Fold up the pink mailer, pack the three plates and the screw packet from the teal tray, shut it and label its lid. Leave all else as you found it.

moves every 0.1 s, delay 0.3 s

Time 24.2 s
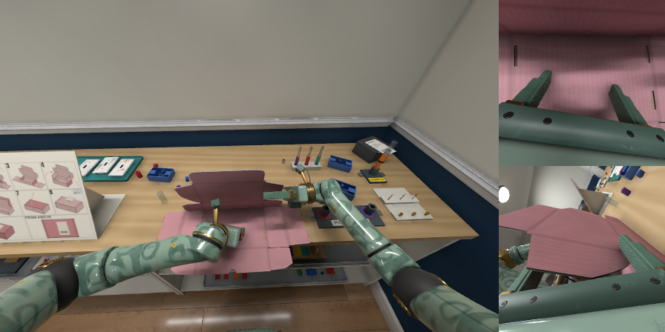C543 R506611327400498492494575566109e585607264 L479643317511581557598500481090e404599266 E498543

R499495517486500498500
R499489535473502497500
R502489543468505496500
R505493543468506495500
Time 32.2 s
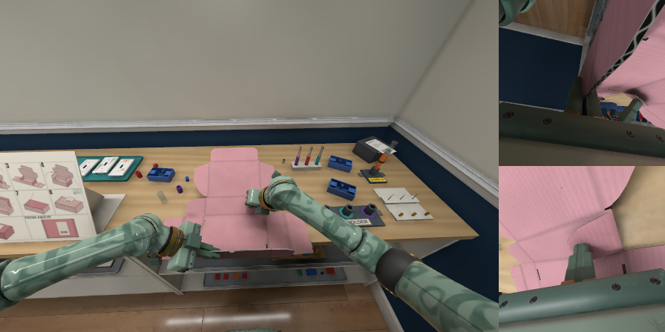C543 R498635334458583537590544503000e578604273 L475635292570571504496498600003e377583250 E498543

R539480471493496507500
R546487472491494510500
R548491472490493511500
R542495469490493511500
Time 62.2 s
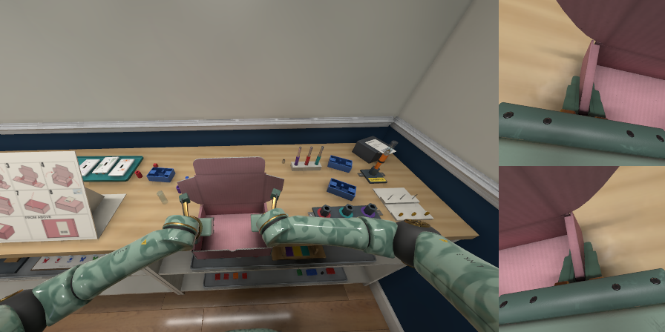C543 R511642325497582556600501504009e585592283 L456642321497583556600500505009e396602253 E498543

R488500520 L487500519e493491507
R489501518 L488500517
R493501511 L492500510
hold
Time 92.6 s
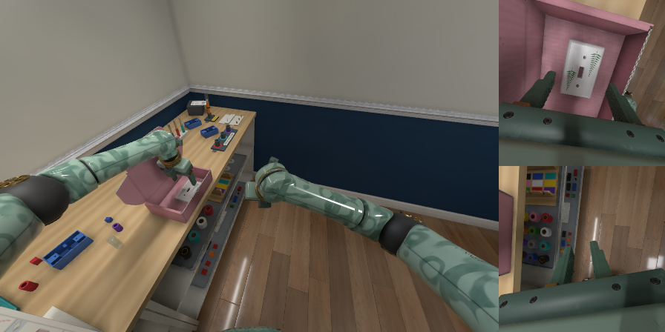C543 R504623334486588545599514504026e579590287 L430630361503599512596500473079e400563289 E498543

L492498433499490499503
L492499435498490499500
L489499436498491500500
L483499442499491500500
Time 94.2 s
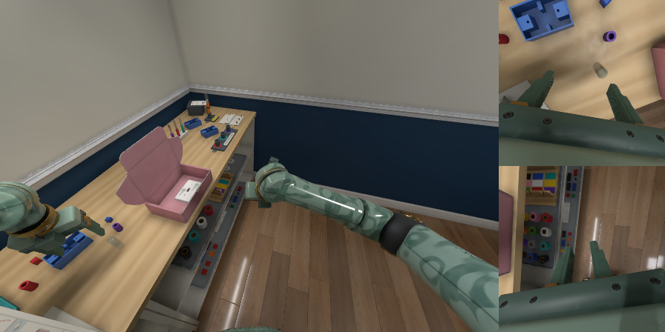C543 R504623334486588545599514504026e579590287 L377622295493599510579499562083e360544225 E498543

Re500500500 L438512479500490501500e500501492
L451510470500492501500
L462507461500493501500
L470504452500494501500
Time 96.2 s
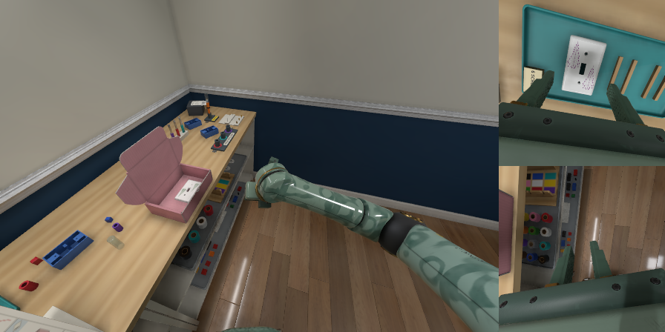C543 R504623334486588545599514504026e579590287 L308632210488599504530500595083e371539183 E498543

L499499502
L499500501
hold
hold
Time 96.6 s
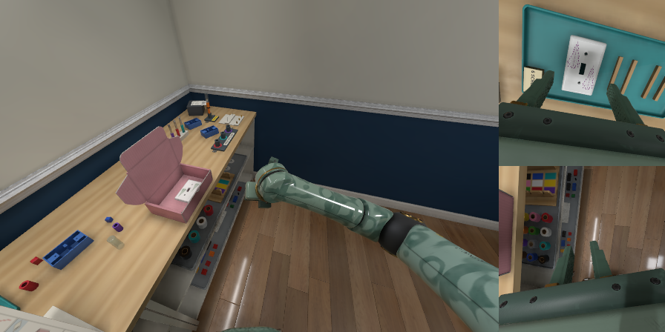C543 R504623334486588545599514504026e579590287 L308632210488599504530500595083e371538183 E498543

hold
L498518500
L496536501
L495537503
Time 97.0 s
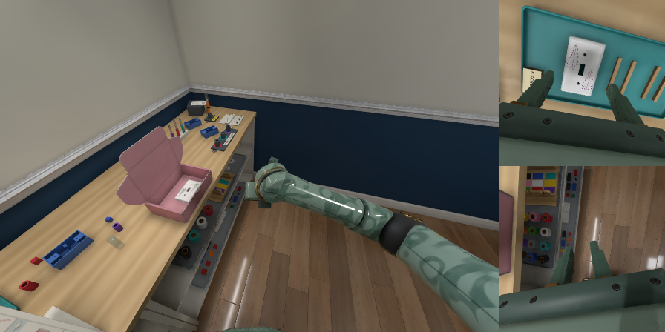C543 R504623334486588545599514504026e579590287 L308632210488599504530500595083e371539184 E498543

L496527502
L499513500
L500503499500499500492
hold
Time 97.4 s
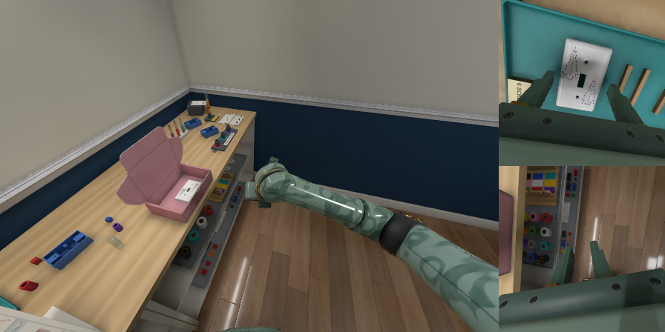C543 R504623334486588545599514504026e580590287 L307645211488599504531500595083e368546188 E498543

hold
L500499500500501500496
hold
hold
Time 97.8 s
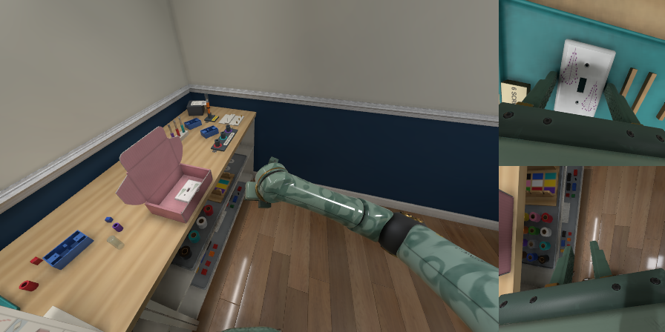C543 R504623334486588545599514504026e579590287 L306647211488599504530500595075e367549190 E498543

L500500500500499500492
hold
hold
hold
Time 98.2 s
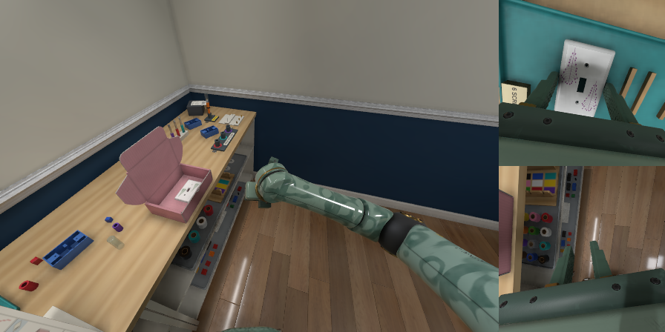C543 R504623334486588545599514504026e579590287 L306647211488599504531500595071e367549190 E498543

L500485500500501500492
L501469501
L504457505
L506453513e507473488
L511467529500502500500
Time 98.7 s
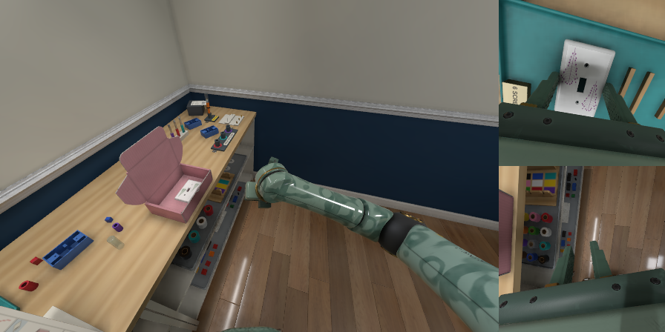C543 R504623334486588545599514504026e580590287 L306645211488599504530500595069e368547189 E498543

L516486544500505500500
L520498555500506499500
L522501560500506499500
L523502561500506500500e489503525
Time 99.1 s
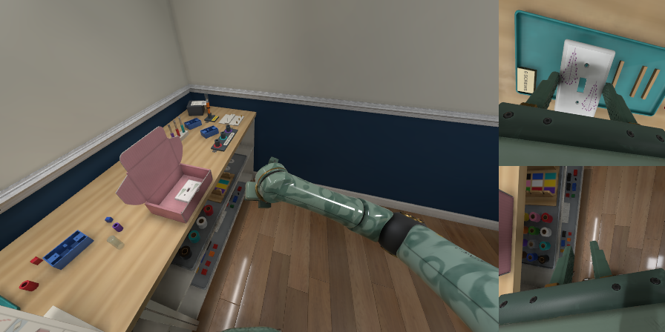C543 R504623335486588545599514504026e579590287 L309627218488599504532500595069e369536186 E498543

L523502561501506500500
L522502561501506500500
L522502560500506500500
L524502557500506500500
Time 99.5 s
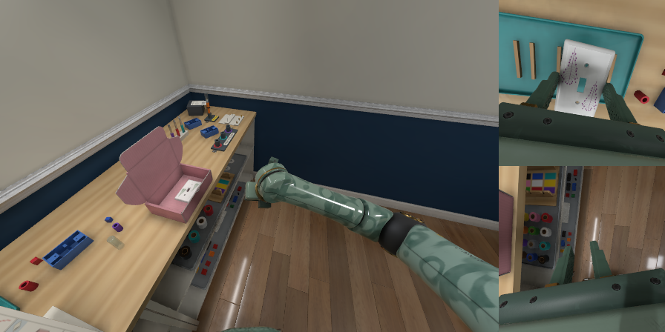C543 R504623334486588545599514504026e579590287 L318627243489599504540501592069e365534196 E498543

L525501553501506500500
L529498547501506500500
L534496541500507500500
L546492533500508500500
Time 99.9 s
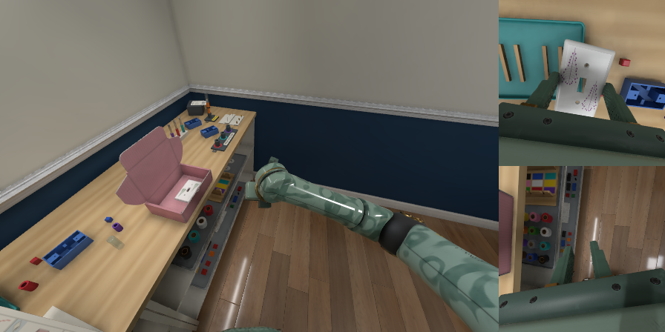C543 R504623334486588545599514504026e579590287 L328628269489599505548501588069e361538210 E498543

L556489524500509500500
L565488515500511499500
L570489511500513499500
L566492509500518499500
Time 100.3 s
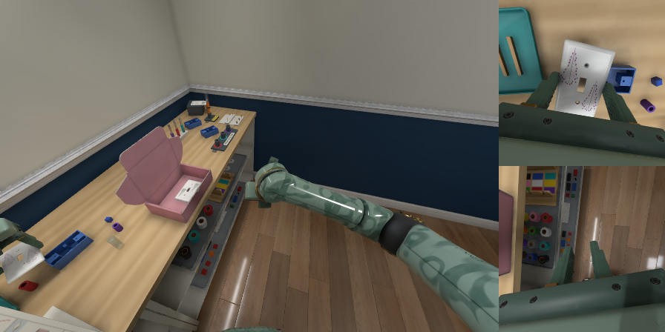C543 R504623334486588545599514504026e580590287 L343627288489599507557501582069e360542219 E498543

L560495507500523499500
L559497507500525499500
L561498508500525500500
L562498510500525500500e504511535
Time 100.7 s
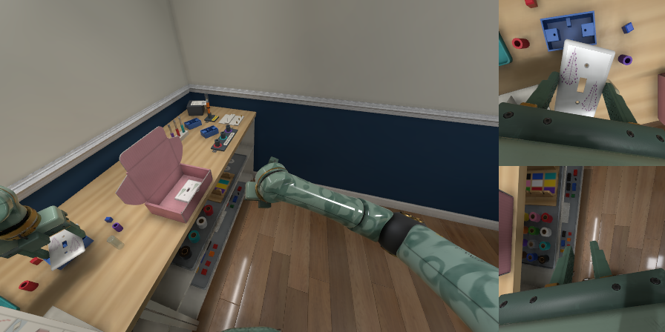C543 R504623334486588545599514504026e579590287 L372622294491599509573500568069e359543224 E498543

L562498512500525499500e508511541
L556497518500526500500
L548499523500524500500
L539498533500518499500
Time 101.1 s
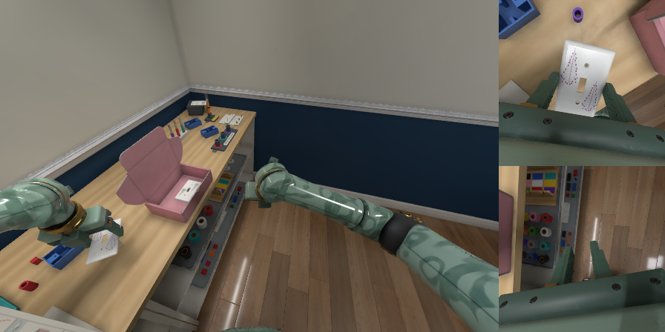C543 R504623334486588545599514504026e579590287 L395622297494599512592501540069e361548235 E498543

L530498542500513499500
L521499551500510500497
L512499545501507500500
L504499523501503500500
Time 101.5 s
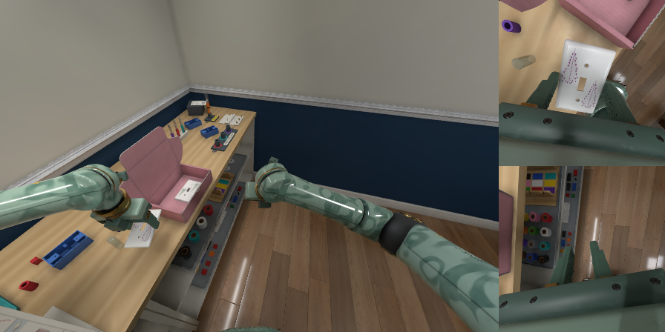C543 R504623334486588545599514504026e579590287 L420621309499599512600500502061e367554255 E498543

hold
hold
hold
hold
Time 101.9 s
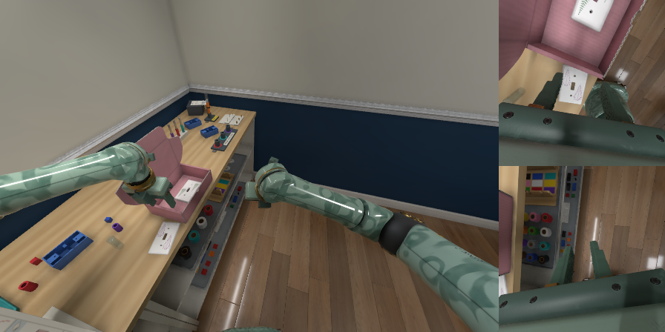C543 R504623334486588545599514504026e579590287 L426621326501599512600500490058e375556268 E498543

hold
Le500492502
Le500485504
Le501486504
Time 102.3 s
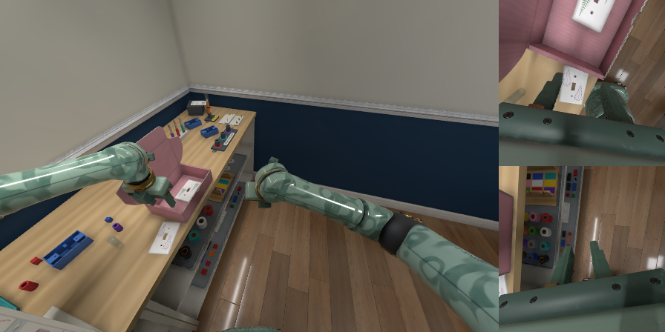C543 R504623334486588545599514504026e579590287 L426621326501599512600500491058e375556268 E498543

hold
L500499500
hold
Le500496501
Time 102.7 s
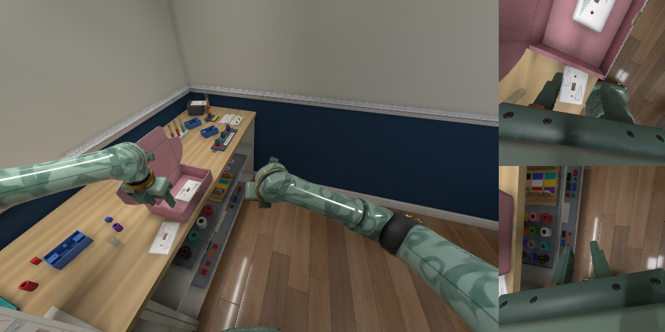C543 R504623334486588545599514504026e579590287 L426621326501599512600500491058e375552270 E498543

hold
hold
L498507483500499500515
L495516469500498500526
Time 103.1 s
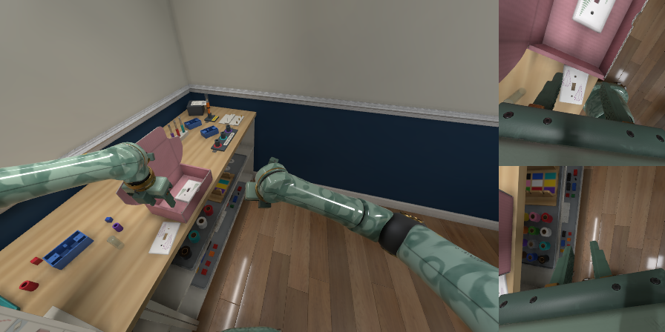C543 R504623334486588545599514504026e579590287 L426621326501599512600500491058e375551270 E498543

L493521468500498500500
L495525473500498500500
L498531483
L499535492
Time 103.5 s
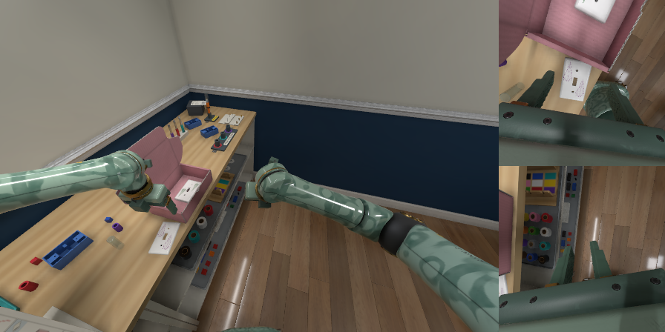C543 R504623334486588545599514504026e579590287 L425624319501599512600500492084e372551266 E498543

L499535497
L500532499
L500525499
L500518499
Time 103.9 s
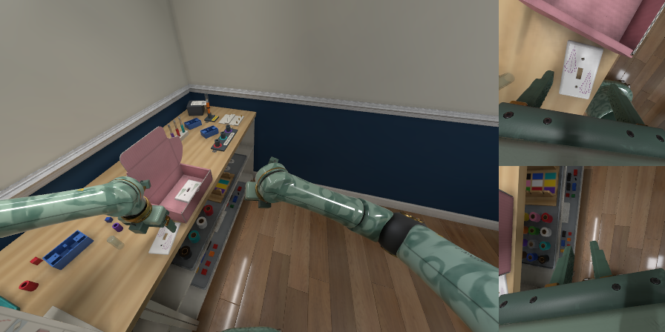C543 R504623334486588545599514504026e579590287 L423638312500599512600500494084e371557262 E498543

L500509500
L500502500500499500487
hold
hold
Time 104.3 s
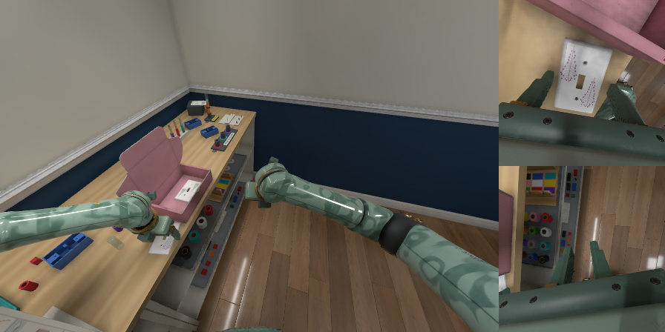C543 R504623334486588545599514504026e579590287 L423649311500599512600500494084e373563263 E498543

hold
L500500500500500500487
hold
hold
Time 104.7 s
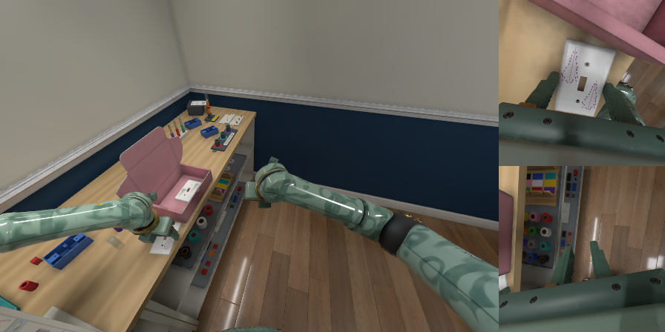C543 R504623334486588545599514504026e579590287 L423650311500599512600500495071e373563264 E498543

hold
L499489495
L498476492
L498462494
L499453497
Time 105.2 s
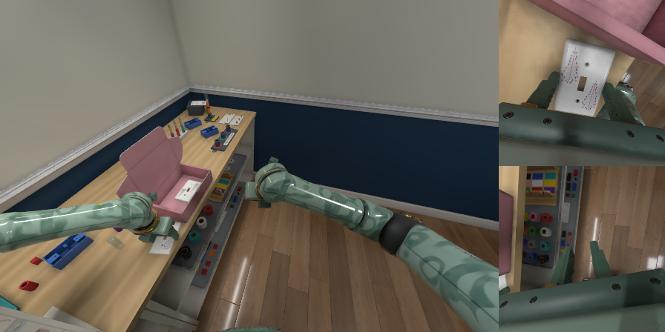C543 R504623334486588545599514504026e579590287 L423650311500599512600500495069e374563264 E498543

L500453503
L501458511499501500500e499480504
L504472526500503500500
L507487540500506500500
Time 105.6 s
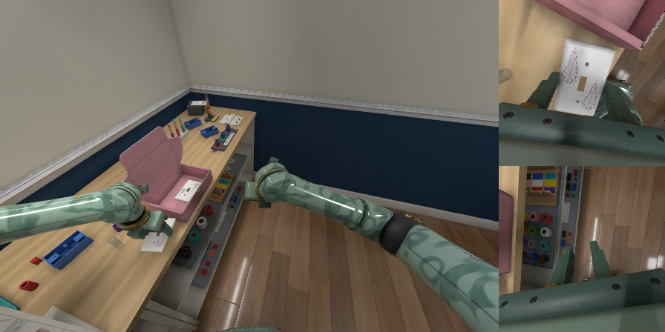C543 R504623334486588545599514504026e579590287 L423635309500599513600500495069e369556259 E498543

L508497549500507500500
L508500552500506500500
L508501553501506500500
L508501553502506500500
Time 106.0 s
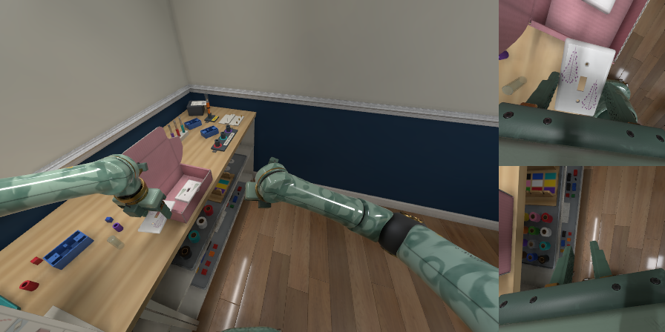C543 R504623335486588545599514504026e579590287 L424623320501599512599500490069e372551266 E498543

L508501553501506500500
L507502551501506500500
L506509542502505501500
L504514530502504501500
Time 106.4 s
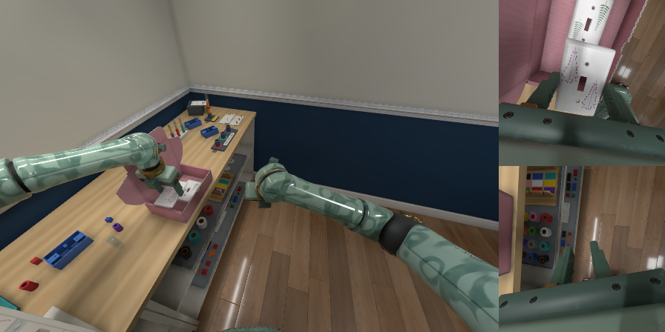C543 R504623334486588545599514504026e579590287 L427623343503599511598500480069e384553280 E498543

L502510516
hold
L499501500
hold
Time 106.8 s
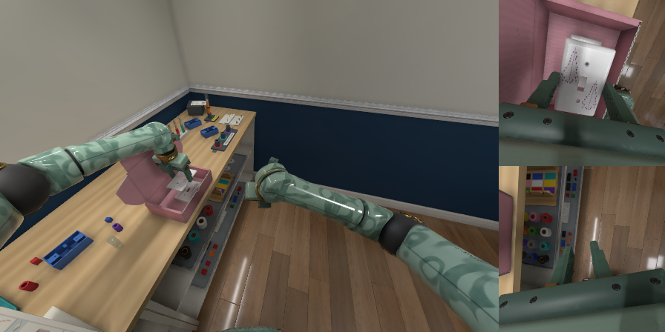C543 R504623334486588545599514504026e579590287 L430627361503599511596500473069e399558290 E498543

L500503499
L500517500
L500532500
L500536500
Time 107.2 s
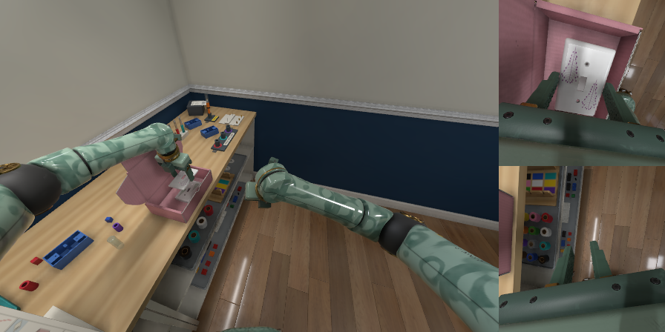C543 R504623335486588545599514504026e579590287 L430628363503599512596500472069e401558291 E498543

L499532500
L500524500
L500516500500500500510
L500507500
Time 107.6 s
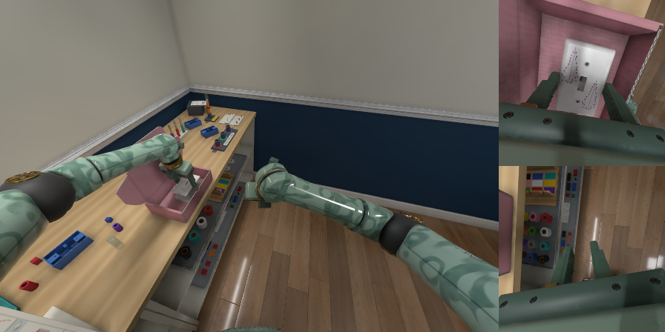C543 R504623334486588545599514504026e579590287 L430639363503599511596500472069e405564291 E498543

L500502499
hold
hold
hold
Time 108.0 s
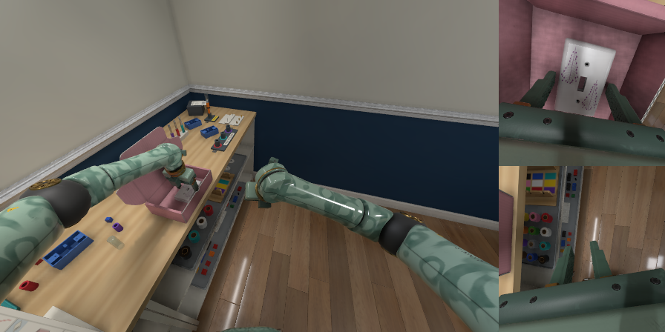C543 R504623334486588545599514504026e579590287 L430647363503599511596500472079e408569291 E498543

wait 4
L500472499e487482501
L500447498e477468500
L499444491500499500500
L498454480498498500492
